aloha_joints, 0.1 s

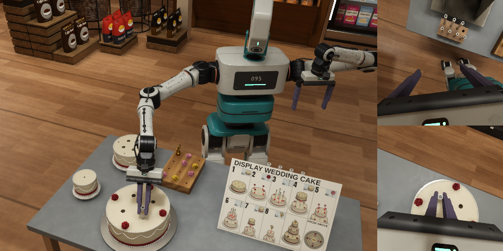R joints 82 57 -82 57 80 -64 14, 641 -532 947, 41 -9 -91, -21 -98 0, 15. L joints 127 54 -87 122 128 -105 74, 300 208 1167, 0 0 -100, 0 -100 0, 128. Torso joints 390. Base. Camera 1524 -502 1979, -80 12 -59, 11 99 4
[2.222, 0.940, -1.513, 2.137, 2.227, -1.832, 1.299, 1.00, 1.425, 0.989, -1.425, 0.996, 1.388, -1.124, 0.236, 0.12, 0.390, 0.000, 0.000, 0.000]

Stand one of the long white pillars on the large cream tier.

[2.222, 0.939, -1.513, 2.137, 2.227, -1.832, 1.299, 1.00, 1.425, 0.989, -1.425, 0.996, 1.389, -1.124, 0.235, 0.23, 0.390, 0.000, 0.000, 0.000]
